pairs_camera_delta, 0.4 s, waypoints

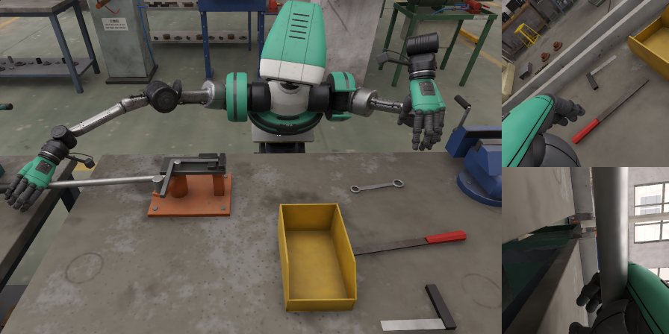R -650 106 913, -62 78 6, 35 35 -87, 20, tips 16 30 124, 21 65 125, 4 65 125, -12 65 122, -27 68 109. L 418 -91 844, 0 78 63, -2 -63 78, 96, tips 15 12 123, 21 -106 124, 4 -106 125, -13 -107 122, -28 -104 102. Camera 707, 0 -77 -64

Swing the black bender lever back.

R: position x=+10 y=+11 z=-13 rotation rx=+2.3 ry=+0.9 rz=+2.6 grip=-14 thumb thumb_x=-1 thumb_y=+9 thumb_z=-1 index index_x=+0 index_y=-1 index_z=+0 ring ring_x=+0 ring_y=+0 ring_z=+0 little little_x=+0 little_y=-1 little_z=+0 | L: position x=+1 y=+0 z=+0 rotation rx=+0.4 ry=+0.2 rz=+0.2
